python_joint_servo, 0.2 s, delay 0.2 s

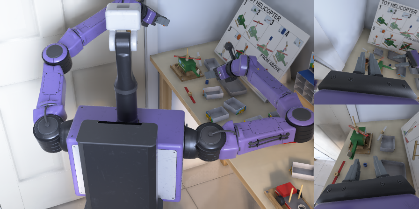R joints 114 79 70 111 100 46 -32, 575 -267 56, 60 55 -58, 68 -73 0, 40. L joints 112 13 89 57 99 56 -25, 689 -64 222, 51 -67 -54, -80 -60 0, 14. Torso joints 541. Base. Camera -968 -177 1074, 79 7 -61, 8 -100 0
right.servo_j([1.994, 1.387, 1.226, 1.929, 1.737, 0.798, -0.550])
right.gripper.move(0.040)
left.servo_j([1.947, 0.235, 1.558, 0.995, 1.730, 0.982, -0.429])
left.gripper.move(0.014)
torso.move(0.541)
base.move(0.000, 0.000, 0.000)

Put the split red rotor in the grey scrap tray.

right.servo_j([1.990, 1.124, 1.280, 1.667, 1.875, 0.851, -0.645])
left.servo_j([1.948, 0.236, 1.557, 0.996, 1.729, 0.982, -0.428])
left.gripper.move(0.000)
